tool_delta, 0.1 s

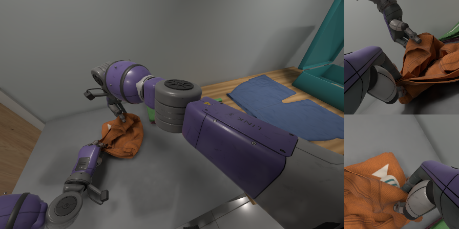R -231 413 352, 34 89 -31, -66 46 60, 3, tips 16 39 124, 20 59 126, 4 56 125, -12 53 122. L -295 463 225, -16 75 64, 4 65 -76, 0, tips 12 -44 122, 18 -57 126, 3 -57 126, -13 -50 122. Base. Head -11 47. Camera 1283, 0 73 68, 100 0 0

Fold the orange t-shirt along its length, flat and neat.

R499495503500504508497t503530485i500480492m500491496r500500499 L500500500t508475487i502521491m502511495 B500500500 E501500
